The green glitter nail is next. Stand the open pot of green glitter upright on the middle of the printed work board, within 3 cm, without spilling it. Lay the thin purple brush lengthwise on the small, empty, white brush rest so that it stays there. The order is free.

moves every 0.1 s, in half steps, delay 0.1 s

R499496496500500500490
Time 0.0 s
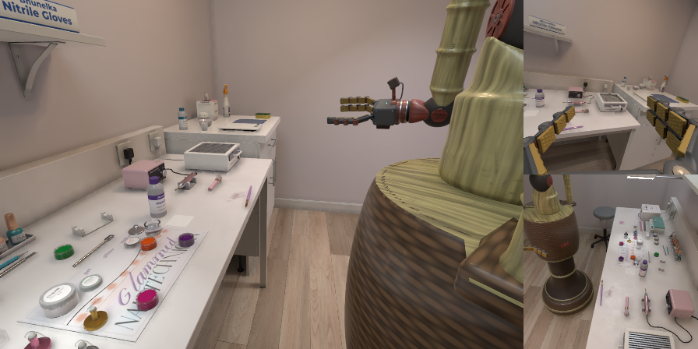C520 R557527465415507552549478584132e605421402

R486500490
R466506478499498498481
R440514465496494495500
R419518454493492494473
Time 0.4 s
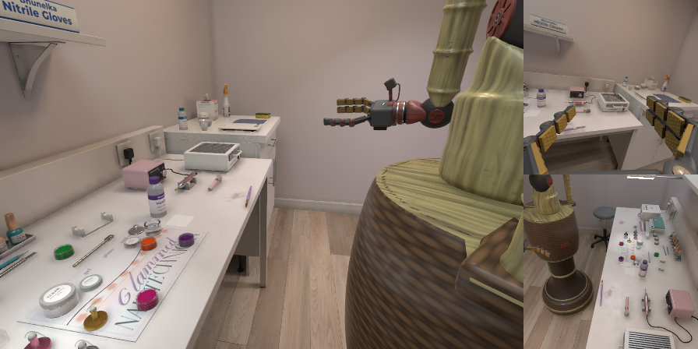C520 R553528462414508551548478585127e603421402

R406522448493490494500
R400522444491490493478
R400524444491490493500
R399522442492488490487
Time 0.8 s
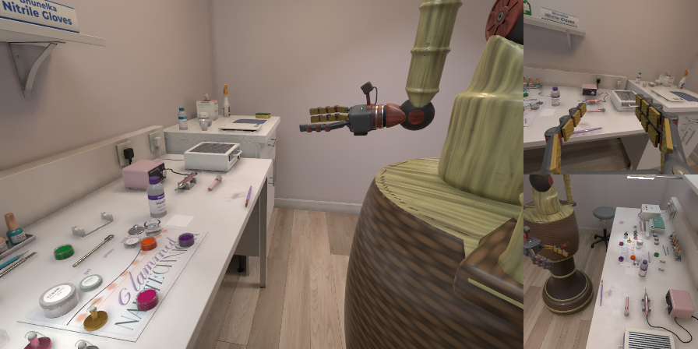C520 R533533452412515544541481589095e593420403

R399524442492486490500
R400522444492486490485
R399524442490486491500
R400524444491486488485
